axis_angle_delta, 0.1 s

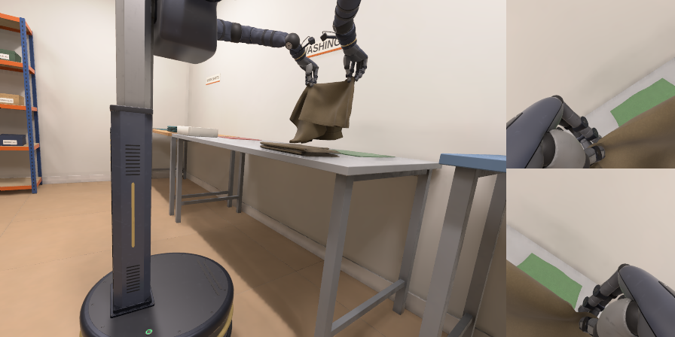R 716 -149 1129, 17 8 -98, 98 8 17, 0, tips 13 36 125, 22 50 125, 5 52 126, -13 48 122, -28 49 109. L 700 62 1131, 19 -6 -98, -98 -7 -18, 0, tips 19 -36 125, 22 -52 126, 5 -51 125, -13 -47 122, -27 -49 110. Base. Camera -166 -861 879, 51 85 -16, 86 -50 8

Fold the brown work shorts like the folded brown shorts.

right position: 3.2 0.3 -0.1; rotation: 0.15 -0.99 0.01 3.4; thumb: 0.6 3.3 -1.5; index: -0.3 -1.9 -0.9; middle: 0.0 -1.1 -0.6; ring: 0.0 0.0 0.0
left position: 3.1 0.3 -0.1; rotation: 0.17 -0.99 -0.03 3.3; gripper: 0.0; thumb: 0.0 -3.2 -1.5; index: -0.4 2.2 -1.0; middle: 0.0 0.8 -0.4; ring: 0.0 0.0 0.0
base: 0.0 0.0 0.0
